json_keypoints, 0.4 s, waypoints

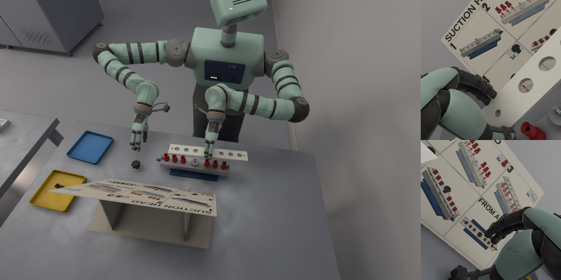R 544 -280 978, 40 -3 -92, 91 -9 40, 48, tips 12 9 105, 20 70 106, 6 70 106. L 552 -17 1005, 27 1 -96, -96 -4 -27, 42, tips 14 -12 105, 20 -67 105, 6 -67 105. Base. Camera 936 2 1611, -58 -3 -81, -12 99 6
{"right": {"points": [496.0, -276.4, 1088.3, 513.0, -276.6, 964.7, 575.4, -283.1, 992.3], "thumb": [12.1, 8.9, 104.6], "index": [19.9, 69.8, 105.5], "middle": [5.9, 70.2, 105.7]}, "left": {"points": [519.7, -17.8, 1120.1, 522.4, -18.4, 996.2, 582.0, -15.7, 1013.0], "thumb": [14.1, -12.3, 104.5], "index": [19.8, -66.9, 105.4], "middle": [6.2, -66.9, 105.4]}, "base": [0.0, 0.0, 0.000]}

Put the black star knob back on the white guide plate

{"right": {"points": [495.2, -297.8, 1083.5, 512.2, -299.6, 959.9, 574.4, -308.1, 987.7], "thumb": [12.2, 8.4, 104.6], "index": [19.9, 70.0, 105.5], "middle": [5.9, 70.3, 105.7]}, "left": {"points": [522.7, -66.0, 1121.0, 530.8, -68.7, 999.0, 576.1, -67.9, 1011.0], "thumb": [16.1, -43.3, 95.5], "index": [19.2, -51.8, 103.2], "middle": [5.0, -52.0, 100.5]}, "base": [-0.2, -0.1, -0.001]}
